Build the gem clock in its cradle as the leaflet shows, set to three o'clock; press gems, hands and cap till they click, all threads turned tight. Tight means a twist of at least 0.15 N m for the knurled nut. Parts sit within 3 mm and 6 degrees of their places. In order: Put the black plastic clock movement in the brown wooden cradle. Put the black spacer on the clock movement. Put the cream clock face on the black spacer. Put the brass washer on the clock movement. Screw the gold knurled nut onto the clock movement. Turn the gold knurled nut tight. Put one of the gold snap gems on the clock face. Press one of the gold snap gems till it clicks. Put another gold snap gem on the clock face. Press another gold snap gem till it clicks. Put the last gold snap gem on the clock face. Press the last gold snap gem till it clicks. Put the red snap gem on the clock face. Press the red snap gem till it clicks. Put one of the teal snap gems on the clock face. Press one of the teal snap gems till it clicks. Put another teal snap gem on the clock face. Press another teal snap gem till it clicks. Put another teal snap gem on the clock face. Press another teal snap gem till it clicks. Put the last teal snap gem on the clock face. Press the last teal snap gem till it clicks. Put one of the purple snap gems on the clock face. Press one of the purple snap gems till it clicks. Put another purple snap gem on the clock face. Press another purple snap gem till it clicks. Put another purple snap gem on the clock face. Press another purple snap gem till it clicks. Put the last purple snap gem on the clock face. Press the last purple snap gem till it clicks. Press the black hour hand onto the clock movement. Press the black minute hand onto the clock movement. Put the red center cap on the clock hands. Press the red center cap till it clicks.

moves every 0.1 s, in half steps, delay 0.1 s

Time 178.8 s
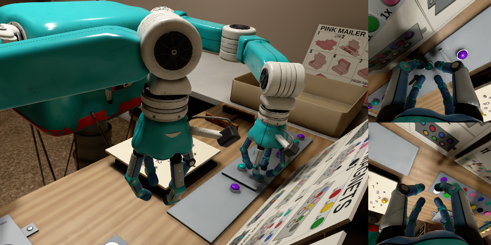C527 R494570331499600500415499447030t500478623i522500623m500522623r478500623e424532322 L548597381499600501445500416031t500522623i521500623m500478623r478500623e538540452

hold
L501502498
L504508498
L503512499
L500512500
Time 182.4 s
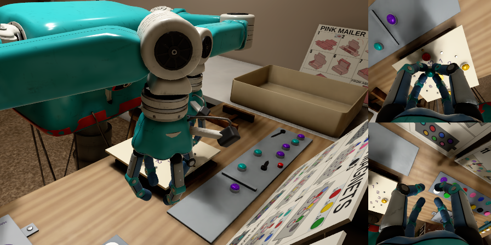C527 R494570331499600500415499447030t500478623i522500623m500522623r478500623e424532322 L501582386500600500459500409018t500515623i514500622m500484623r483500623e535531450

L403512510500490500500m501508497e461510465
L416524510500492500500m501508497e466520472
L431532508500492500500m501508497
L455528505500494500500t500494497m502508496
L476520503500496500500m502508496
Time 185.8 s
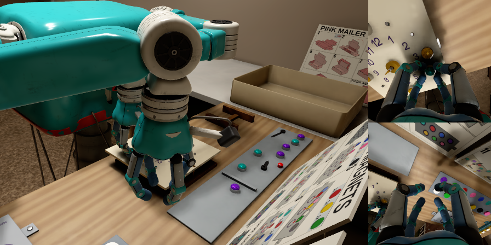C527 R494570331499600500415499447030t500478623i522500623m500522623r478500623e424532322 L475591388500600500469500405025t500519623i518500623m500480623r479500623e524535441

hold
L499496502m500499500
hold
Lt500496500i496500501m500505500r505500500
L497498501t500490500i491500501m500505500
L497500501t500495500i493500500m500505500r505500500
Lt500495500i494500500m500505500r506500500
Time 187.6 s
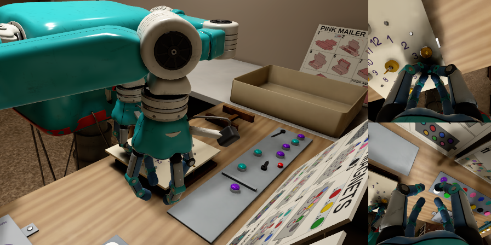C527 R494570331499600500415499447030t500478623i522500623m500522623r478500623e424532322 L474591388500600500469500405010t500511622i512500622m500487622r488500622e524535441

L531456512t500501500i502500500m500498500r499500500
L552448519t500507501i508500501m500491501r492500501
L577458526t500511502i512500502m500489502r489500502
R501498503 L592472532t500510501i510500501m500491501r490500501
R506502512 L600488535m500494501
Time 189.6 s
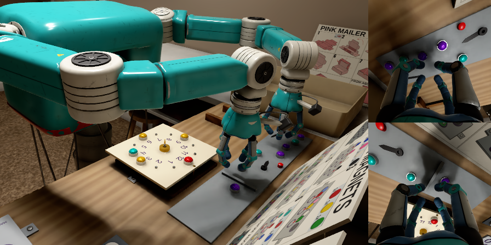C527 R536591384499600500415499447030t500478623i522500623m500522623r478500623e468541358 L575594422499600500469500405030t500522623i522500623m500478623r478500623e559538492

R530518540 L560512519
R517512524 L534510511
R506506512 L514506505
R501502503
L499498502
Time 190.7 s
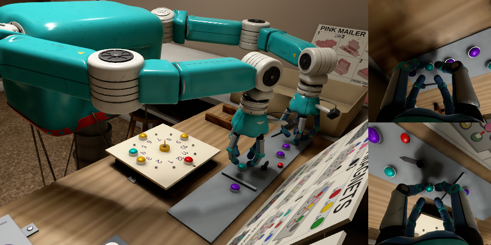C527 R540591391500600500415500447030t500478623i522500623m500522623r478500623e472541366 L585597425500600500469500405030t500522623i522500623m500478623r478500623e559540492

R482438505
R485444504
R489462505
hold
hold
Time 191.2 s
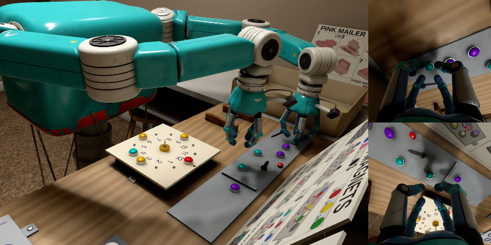C527 R537581391500600500415500447030t500478623i522500623m500522623r478500623e470535363 L585597425500600500469500405030t500522623i522500623m500478623r478500623e559540492

hold
hold
R500506500
R503514499
R507526500
R510536500
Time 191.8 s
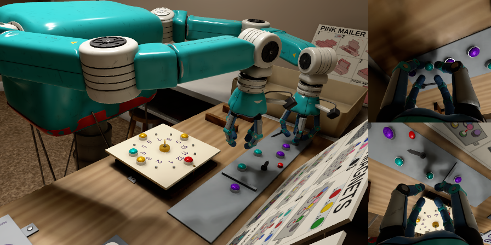C527 R537582391500600500415500447030t500478623i522500623m500522623r478500623e471536363 L585597425500600500469500405030t500522623i522500623m500478623r478500623e559540492

R509540497
R511540495
R507530497
R504518501
R502506501
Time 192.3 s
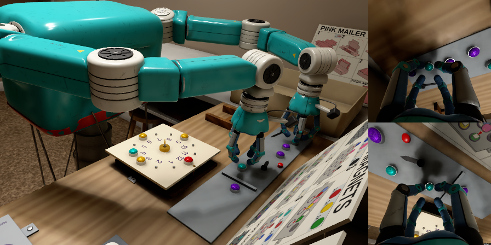C527 R540593390500600500415500447030t500478623i522500623m500522623r478500623e472541366 L585597425500600500469500405030t500522623i522500623m500478623r478500623e559540492

hold
hold
R498504499499500497500
R498510499
R498514499
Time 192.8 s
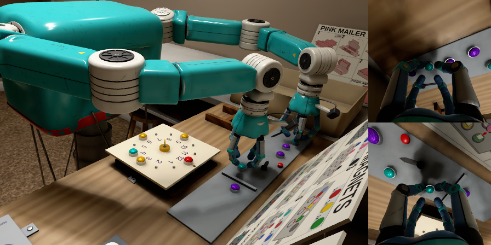C527 R541595390500600500415500447030t500478623i522500623m500522623r478500623e472542366 L585597425500600500469500405030t500522623i522500623m500478623r478500623e559540492

R499514502
R499514502
R497514501
hold
R499500502
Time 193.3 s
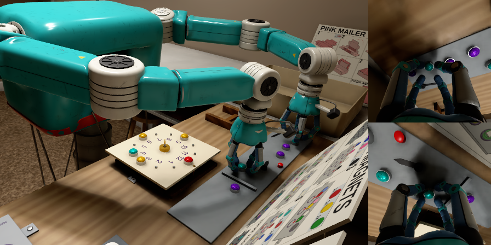C527 R540599390501600500415501447030t500478623i522500623m500522623r478500623e472545366 L585597425500600500469500405030t500522623i522500623m500478623r478500623e559540492

hold
Rt500499500
Rt500504500i496500500m500496500r503500500
Rt500505500r504500500
R499502502i495500500m500495500
Rt500505500i495500500m500495500r505500500
Rt500503500m500495500r504500500
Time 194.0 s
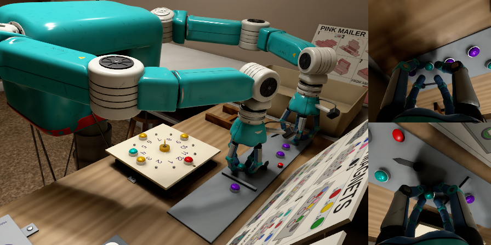C527 R540599390501600500415500447024t500483623i518500623m500521623r481500623e472545366 L585597425500600500469500405030t500522623i522500623m500478623r478500623e559540492

Rm500495500
Rt500502499i497500499m500496499r503500499
Rt500505497i493500496m500491496r507500496
hold
Ri492500496r507500496
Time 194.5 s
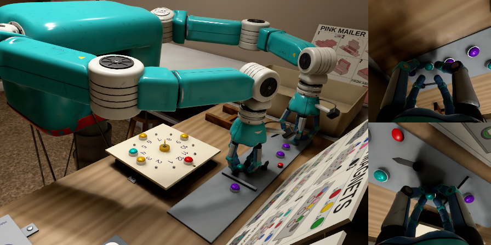C527 R540599390500600500415500447019t500486622i515500623m500518623r484500623e472544366 L585597425500600500469500405030t500522623i522500623m500478623r478500623e559540492

Rt500504499r507500498
R499492502m500494498
R499482502
R490466498500494500500i493500498r507500497
R473456493500488500500
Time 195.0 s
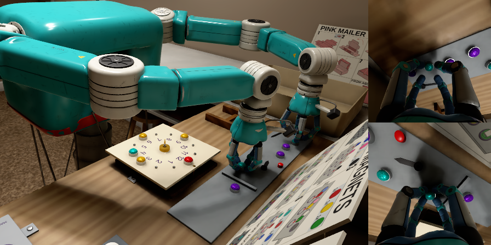C527 R540596390501600500416500446018t500486623i515500622m500518622r484500623e471543365 L585597425500600500469500405030t500522623i522500623m500478623r478500623e559540492

R450454485500478500500
R430456478500470500500
R413462474502462501500e449498419
R404470473501458503500
R401480471501458503500
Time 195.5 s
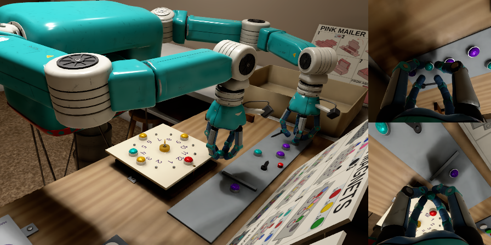C527 R523587385501600500433501426018t500486623i515500623m500518623r484500623e462540349 L585597425500600500469500405030t500522623i522500623m500478623r478500623e559540492

R401488471501458503500
R411498475502460501500
R427506479502464501500
R453512487501472503500
R475512495499482502500
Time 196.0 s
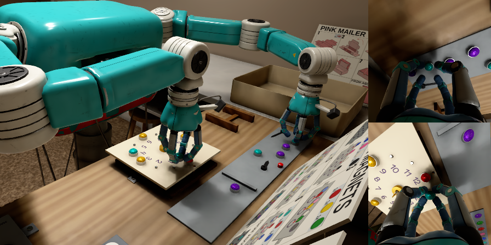C527 R500586378500600500463500407018t500486623i515500623m500518623r484500623e446541332 L585597425500600500469500405030t500522623i522500623m500478623r478500623e559540492

R490508500500492500500
R497504501
Rt500504498i492499497m500495499r507499497
hold
hold
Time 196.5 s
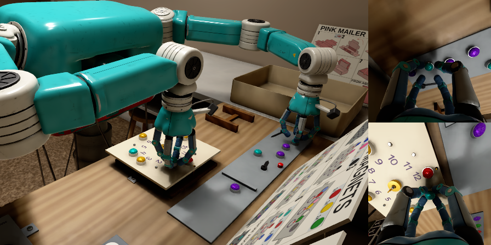C527 R499588377500600500469500405018t500486623i515500623m500518623r484500623e443542331 L585597425500600500469500405030t500522623i522500623m500478623r478500623e559540492

Ri493499496r506499497
R502500501i493499496m500495498r506499497
R504504501i494499497m500496498r505499498
R504506501t500503498i494499497r506499497
R502508501t500504498i493499497m500495498r507499497
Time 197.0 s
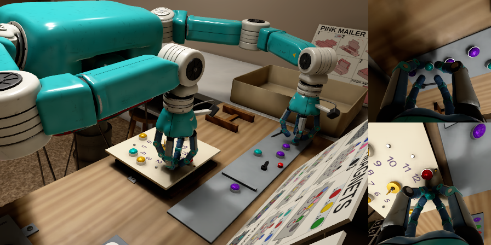C527 R499589377500600500469500405018t500486623i515500623m500518623r484500623e444543331 L585597425500600500469500405030t500522623i522500623m500478623r478500623e559540492

R499508502i493499497m500494498r508499497
R497508501i492499497r508499497
R497508501i492499497r508499497
R500508500i492499496r508499496
R499498502i493499497r507499497
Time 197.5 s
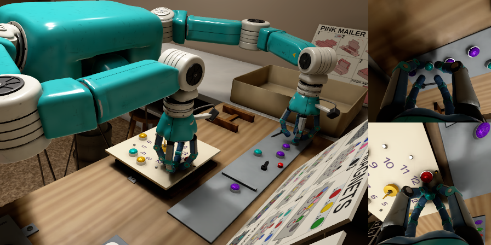C527 R499591377500600500469500405018t500486623i515500623m500517623r484500623e444544331 L585597425500600500469500405030t500522623i522500623m500478623r478500623e559539492

Ri493499497m500495498r507499497
R500498500i493499497r507499497
Ri493499497r507499497
Ri493499497r507499497
Ri493499497r507499497
Ri494499497m500496498r506499497
Rt500501499i498500499m500498499r502500499
R498496499t500499500i501500500m500501500r499500500
Rt500498500i502500500m500502500r498500500
R499496502t500497500i503500500m500503500r497500500
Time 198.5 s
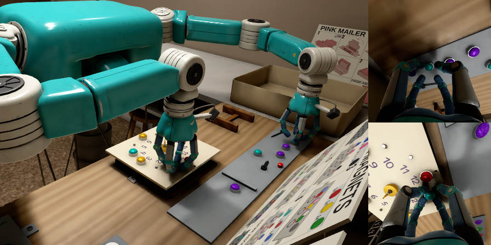C527 R500591377500600500469500405020t500485623i516500623m500518623r483500623e444544331 L585597425500600500469500405030t500522623i522500623m500478623r478500623e559540492

R497486501t500496500i504500500m500505500r496500500
R496478499i504500500m500503500
R497480501t500496500m500501500r498500500
Ri502500500
Ri502500500
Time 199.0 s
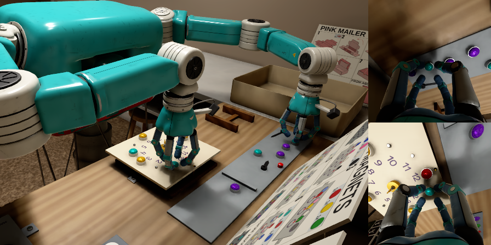C527 R499588377500600500469500405029t500479623i520500623m500522623r479500623e444542331 L585597425500600500469500405030t500522623i522500623m500478623r478500623e559540492

hold
Rt500502500i497500500m500497500r503500500
Rt500509500i490500500m500490500r505500500 L500500500
R498500499m500493500 L502506501
Rt500504500i495500500r505500500 L502508501
R499502502t500503500i497500500m500496500r505500500 L502508501
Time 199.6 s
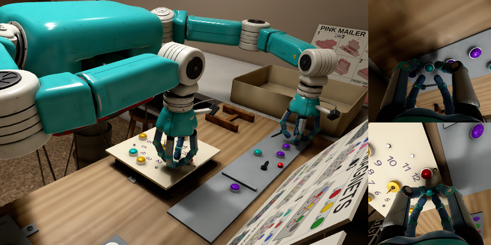C527 R499588377500600500469500405015t500486623i514500623m500515623r483500623e444542331 L585598425500600500469500405030t500522623i522500623m500478623r478500623e559540492

R499506502r505500500 L499508502
R499510502t500503499i495500498m500495498r504500498 L499510502
R497514501t500505498i491500496m500492496r507500496 L499510502
R497520501 L500510500
Rt500504498
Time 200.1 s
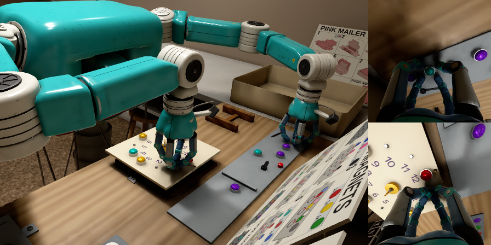C527 R499590377501600500469500405011t500488622i511500622m500513623r487500622e443543331 L585601425500600500469500405030t500522623i522500623m500478623r478500623e558542492

L500500500
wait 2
R498496496499498502500t500502499i496500498m500496498r504500498 Lt500496500i496500500m500504500r504500500
R496478488501496503500t500501500i499500500m500499500r501500500 L500502500
R496460463501492503500t500499500i502500500m500502500r498500500 Lt500496500i496500500
R495452441500488500500t500493500i509500501m500508501r492500501 Lt500496500i495500500m500505500r505500500
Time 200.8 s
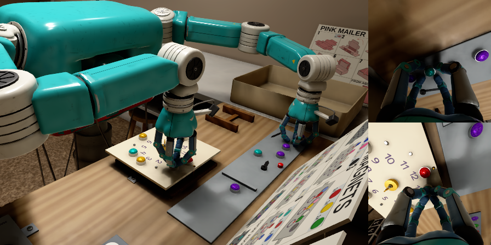C527 R499587375500600500471500404007t500489622i509500622m500510622r488500621e443542331 L585601425500600500469500405026t500519623i519500623m500479623r479500623e558542492

R491454418500482500500t500489501i512500501m500511501r491500501 Lm500505500r505500500
R490460403500478500500 Lm500506500r505500500
R490462396500478500500r495500501 Lt500497499i496500498m500506498r505500498
R490464396500478500500 Lt500495498i493500497m500509496r508500496
R490464398500478500500t500499500 Lm500509496
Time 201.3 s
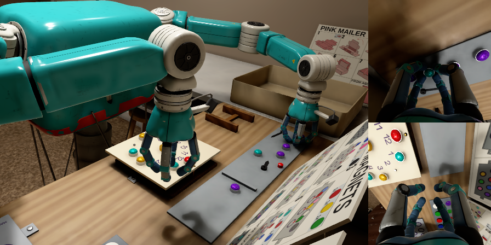C527 R496576350500600500488500401029t500479623i521500623m500521623r479500623e432536324 L586601425500600501469501405020t500515623i516500623m500481624r483500623e558542492

R491468408499480502500 Li493500497
R492474431499484502500 L496494499i493500497
R495482458500488500500 L496484499
R496492481 L488472496
R497498493 L473464493
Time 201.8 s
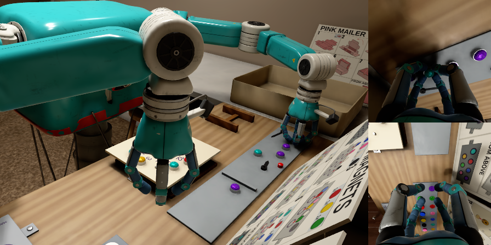C527 R495570331499600500503500400030t500478623i522500623m500522623r478500623e425532322 L585600425500600500469500405018t500514622i515500622m500482623r484500623e558541492

L449466486500502500500
R499498502 L425472478
L410478472500502500500
L401484471500504500500
L400486469500504500500
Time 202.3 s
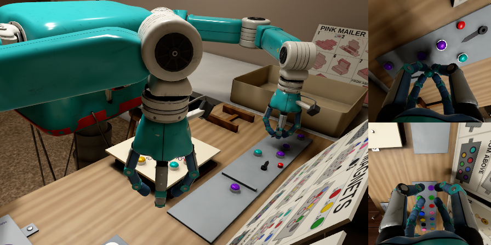C527 R494570331499600500503500400030t500478623i522500623m500522623r478500623e425532322 L567593419500600500467500406018t500514622i515500622m500482623r484500623e558538491

L401488471
L401488471500502500500
L401488471500504500500
L400486469
L400488469500504500500
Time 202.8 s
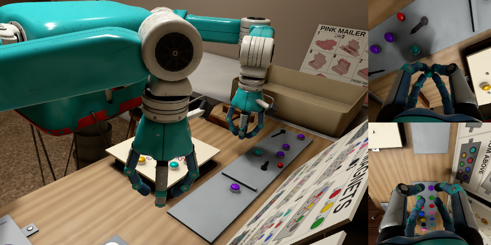C527 R494570331499600500503500400030t500478623i522500623m500522623r478500623e425532322 L540590411500600500464500407018t500514622i515500622m500482623r484500623e556537483

L401488471
L403488472499502502500
L413494474499502502500
L427500479500504500500
L451506486
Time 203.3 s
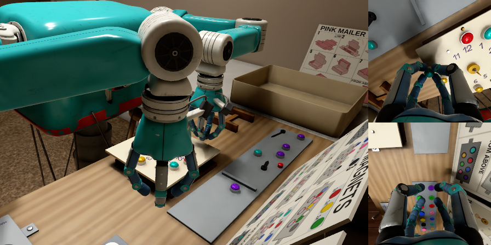C527 R494570331499600500503500400030t500478623i522500623m500522623r478500623e425532322 L513588402500600500461500408018t500514622i515500622m500482623r484500623e548536465

L476508493
L491506499
L497504501
hold
hold
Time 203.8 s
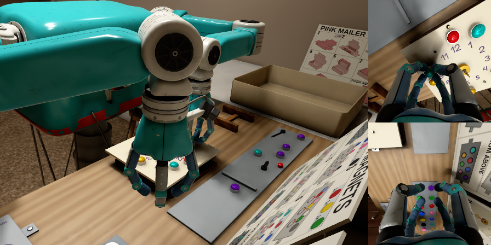C527 R494570331499600500503500400030t500478623i522500623m500522623r478500623e425532322 L510590401500600500461500408018t500514622i515500622m500482623r484500623e547537463

hold
L499498502
L500502500
L501506498
L498508499
L497508501t500495498m499507498
L499508502
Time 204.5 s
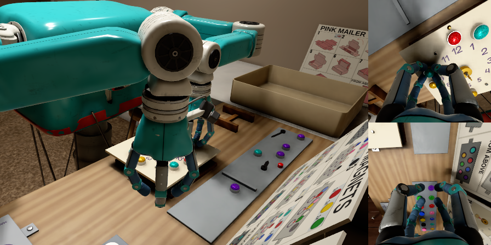C527 R494570331499600500503500400030t500478623i522500623m500522623r478500623e425532322 L510592401500600500461500408018t500514622i515500622m500482623r484500623e547538463

L499508502
L499508502
L499498502
hold
hold
hold
